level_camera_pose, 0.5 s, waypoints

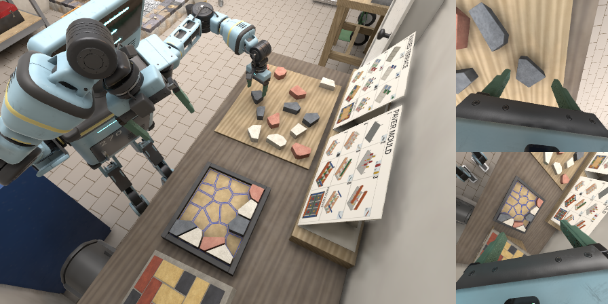R -143 431 376, 35 93 9, 86 -36 35, 110. L 128 854 941, 0 100 0, -69 0 72, 85. Base. Camera 927, -1 83 56, 100 1 0
R464608344535593509586464535110 L532713485500600500431500572085 B500500500

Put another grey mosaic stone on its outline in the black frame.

L532720485500600500431500573057
